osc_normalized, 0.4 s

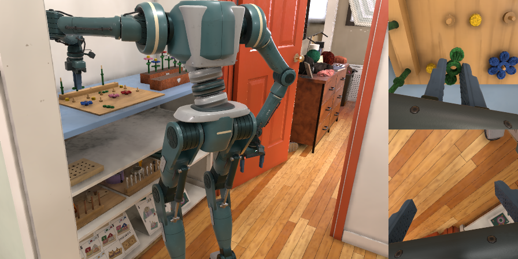R 106 -340 502, 0 0 -100, -1 100 0, 110. L 423 436 939, 6 3 -100, -97 -22 -6, 20. Base. Camera -1102 604 1283, 84 -42 -36, -44 -90 1

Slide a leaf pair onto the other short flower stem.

[0.000, 0.000, 0.000, 0.000, 0.000, 0.000, -1.00, 0.172, 0.106, 0.177, 0.107, -0.053, -0.823, 1.00, 0.000, 0.000, 0.000]
